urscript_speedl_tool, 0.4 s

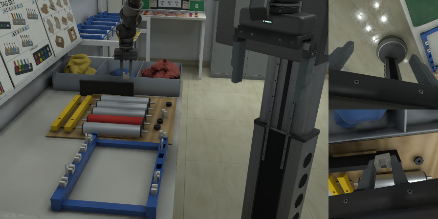R -170 559 1757, 0 100 0, 100 0 4, 29. L 179 200 591, 0 100 0, -68 0 73, 110. Base. Camera 691, 1 39 92, 100 -3 0

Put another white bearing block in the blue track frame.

speedl(in_tool([-0.146, -0.024, -0.051, -0.01, 0.00, -0.33]), a=5) # right
rq_move(255) # right
speedl(in_tool([0.000, 0.000, 0.000, 0.00, 0.00, 0.00]), a=5) # left
rq_move(0) # left
set_base([0.000, 0.000, 0.000])
